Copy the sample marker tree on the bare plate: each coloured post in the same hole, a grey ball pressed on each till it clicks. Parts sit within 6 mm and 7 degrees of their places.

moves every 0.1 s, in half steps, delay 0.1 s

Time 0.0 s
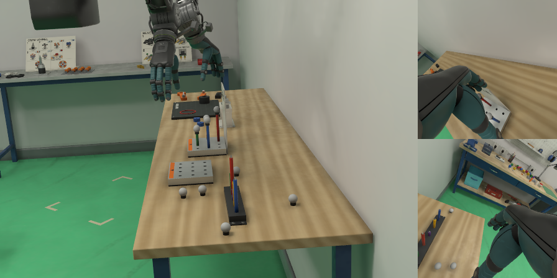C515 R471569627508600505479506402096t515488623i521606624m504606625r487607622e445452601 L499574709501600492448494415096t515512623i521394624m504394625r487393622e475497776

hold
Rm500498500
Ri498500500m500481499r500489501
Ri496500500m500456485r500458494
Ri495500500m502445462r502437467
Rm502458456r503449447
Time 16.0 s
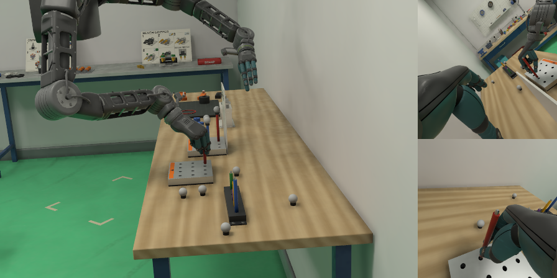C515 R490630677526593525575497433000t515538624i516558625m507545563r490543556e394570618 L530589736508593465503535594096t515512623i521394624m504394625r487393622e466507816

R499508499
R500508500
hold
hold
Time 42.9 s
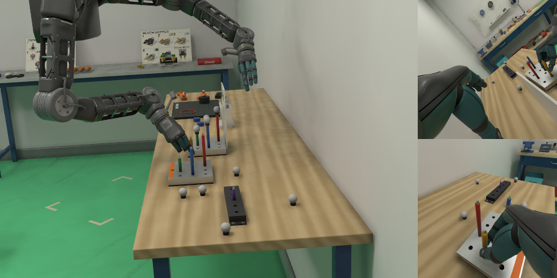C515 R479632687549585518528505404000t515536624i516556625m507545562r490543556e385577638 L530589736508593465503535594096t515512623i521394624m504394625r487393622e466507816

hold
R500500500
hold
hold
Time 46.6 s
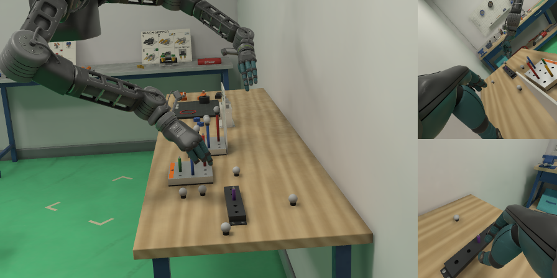C515 R494618610545586525548501412011t515529624i515565625m506543574r490540566e387536584 L530589736508593465503535594096t515512623i521394624m504394625r487393622e466507816

R547544454499498499500
R535538476500498500500
R517524492
hold
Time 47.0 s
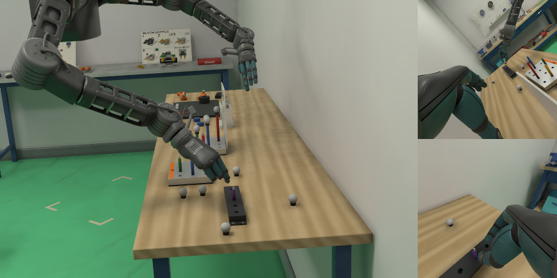C515 R504626600545586526550500413011t515529624i515565625m506543574r490540566e393542587 L530589736508593465503535594096t515512623i521394624m504394625r487393622e466507816

R500502500
R500500500
hold
R504506502
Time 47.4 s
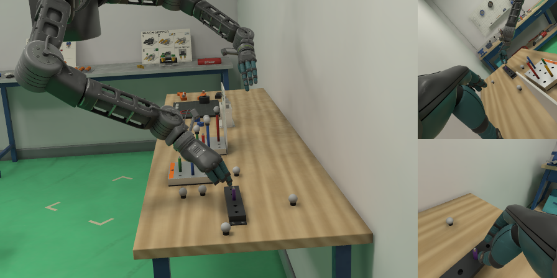C515 R505627600545586526550500413011t515529624i515565625m506543574r490540566e393543587 L530589736508593465503535594096t515512623i521394624m504394625r487393622e466507816

R510520505
R517532509
R519540512
R518536511
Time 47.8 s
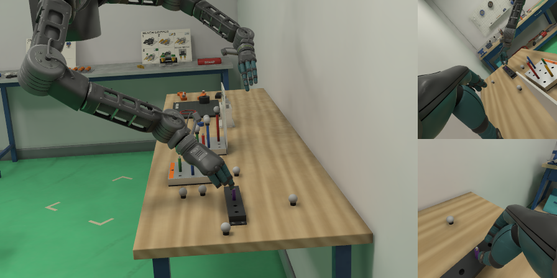C515 R506631600545586526550500413011t515529624i515565625m506543574r490540566e395547590 L530589736508593465503535594096t515512623i521394624m504394625r487393622e466507816

R514530509
R508518506
hold
R503502500
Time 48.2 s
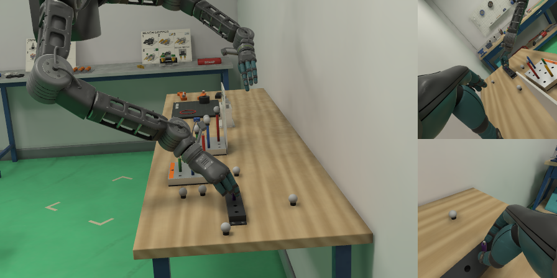C515 R509637602545586526550500413011t515529624i515565625m506543574r490540566e397552594 L530589736508593465503535594096t515512623i521394624m504394625r487393622e466507816

hold
R500500500
Rt500505500i500495500
hold
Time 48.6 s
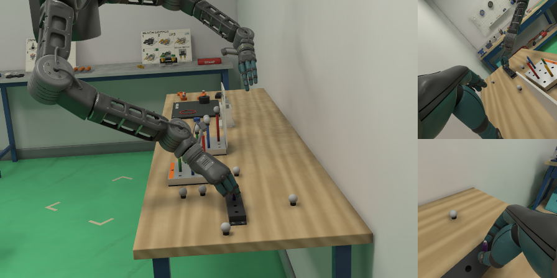C515 R510637602545586526550500413011t515529624i515565625m506543574r490540566e397553595 L530589736508593465503535594096t515512623i521394624m504394625r487393622e466507816

Ri500495500
Rt500504500i501495500
Rt500504500i501495500
Rt500504500i501495500
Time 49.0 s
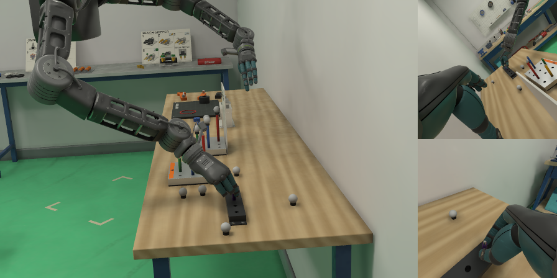C515 R509637602545586526550500413002t515534624i516559626m506543574r490540566e397553595 L530589736508593465503535594096t515512623i521394624m504394625r487393622e466507816

Rt500501500i500497500
Rt500504498i500495498r500500499
Rt501509497i501491496m500500497r500500497
Rt501512496i502489496
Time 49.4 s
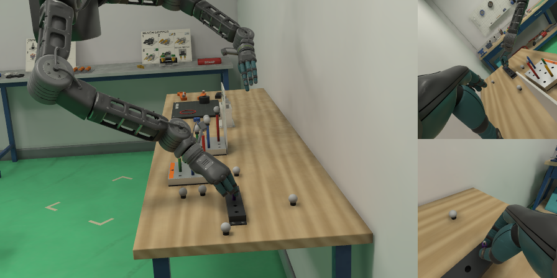C515 R509637602545586526550500413000t515535624i516556626m506543574r490540566e397553595 L530589736508593465503535594096t515512623i521394624m504394625r487393622e466507816

R500498500m501500497r500500497
R500480500m501500497r500500497
R500460506m500500497e498472477
R496444531499496499500m500500497r500500497
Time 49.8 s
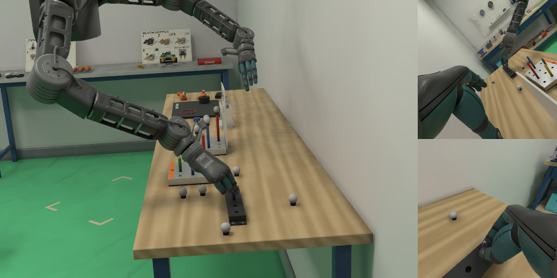C515 R509635602545586526550500413000t515536624i516556625m507544570r490540561e397552594 L530589736508593465503535594096t515512623i521394624m504394625r487393622e466507816

R488442563500494500500
R483448593500492500500m500500497r500501497
R482456604500492500500e494502503
R481462608500490500500
